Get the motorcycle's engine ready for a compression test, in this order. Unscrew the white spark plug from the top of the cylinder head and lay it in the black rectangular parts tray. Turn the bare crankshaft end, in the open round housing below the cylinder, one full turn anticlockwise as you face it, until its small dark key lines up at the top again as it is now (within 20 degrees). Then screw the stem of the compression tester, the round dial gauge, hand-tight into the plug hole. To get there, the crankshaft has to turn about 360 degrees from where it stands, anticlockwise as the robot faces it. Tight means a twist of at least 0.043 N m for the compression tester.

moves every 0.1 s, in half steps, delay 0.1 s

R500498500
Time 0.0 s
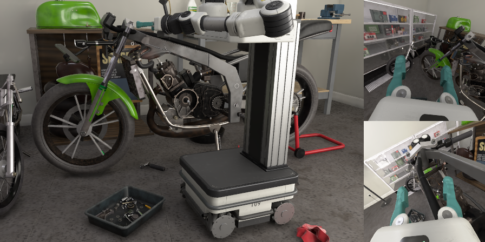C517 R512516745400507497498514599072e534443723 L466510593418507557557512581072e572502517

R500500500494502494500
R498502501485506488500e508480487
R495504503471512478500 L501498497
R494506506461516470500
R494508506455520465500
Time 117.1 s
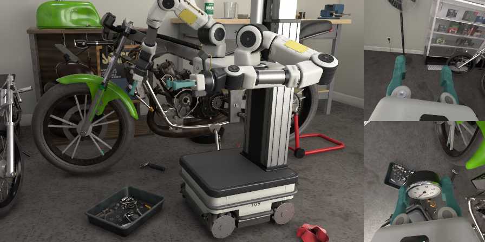C517 R439591676459591505492491599065e487481636 L493550510404507474475512596072e619541541

R503476501e499478498 L501478502e499478503
R503484501e500486500 L501484502e500486500
Re501492502 Le500494500
hold
hold
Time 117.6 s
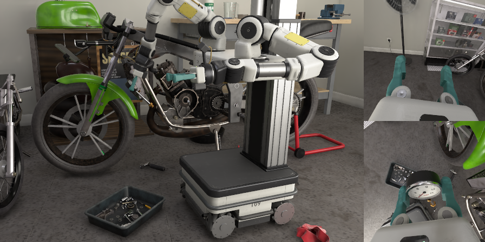C517 R439586676459591505492491599065e486476635 L493545510404507474475512596072e618536542

hold
R501494502
R501488502e501490502 L503490501e500492500
R501478502e500478500 L503478501e500478500
R500464500e500464500 L501462502e500464500
R500450500e503452501 L501450502e499452498
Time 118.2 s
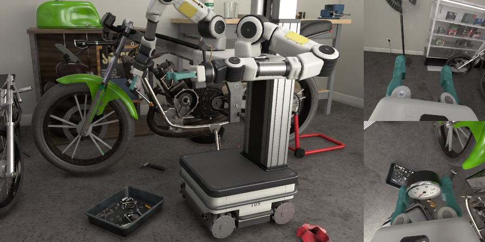C517 R439584676459591505492491599065e486472635 L493543510404507474475512596072e619533542

R500438500e508440505 L501440502e499444496
R503440501e507444503 L501442502e501446497
R503446501e504448502 L501446502e501450497
R501454502e500454500 L500454500e500456500
R501454502e498454501 L500454500e500456500
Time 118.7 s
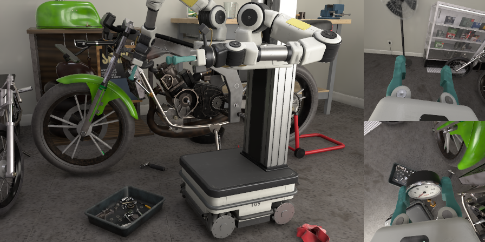C517 R439572676459591505492491599065e487462636 L493531510404507474475512596072e619522541

R501450502e500452500 L501452502e500454500
R500450500e500452500 L503450501e501452502
R500450500e500452500 L503450501e501452502
R501450502e500452500 L501450502e500452500
R501450502e501452502 L501450502e500454500
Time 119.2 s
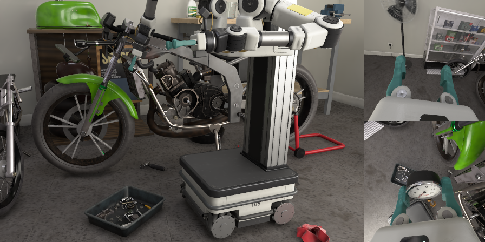C517 R439561676459591505492491599065e487450636 L493520510404507474475512596072e619511541

R501452502e500454500 L501452502e500454500
R503460501e496462498 L501462502e499462503
R503474501e495476496 L501476502e499474506
Re495490496 Le499490503
hold
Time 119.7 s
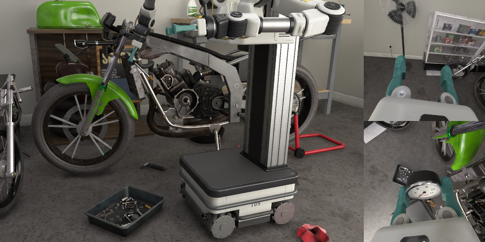C517 R439551676459591505492491599065e486441635 L493510510404507474475512596072e619501542

hold
R501496502
hold
R502494503
R513480513501494497500
R525460524501486494500
